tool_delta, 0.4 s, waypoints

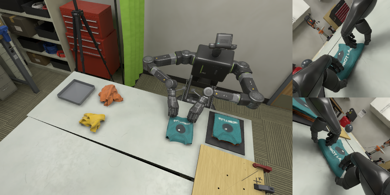R 223 993 766, -8 97 -25, 19 -23 -96, 30, tips 15 24 125, 21 70 125, 4 69 125, -12 70 122, -28 72 109. L 351 994 725, -8 97 -25, 70 23 67, 30, tips 15 -25 124, 21 -69 125, 4 -70 125, -13 -70 122, -28 -72 109. Base. Camera 1026, 2 73 68, 100 -2 0

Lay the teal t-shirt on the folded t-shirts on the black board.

R501498513500500500499t500500500i500500500m500500500r500500500l500500500 L501502514500500500499t500500500i500500500m500500500r500500500l500500500 B500500500
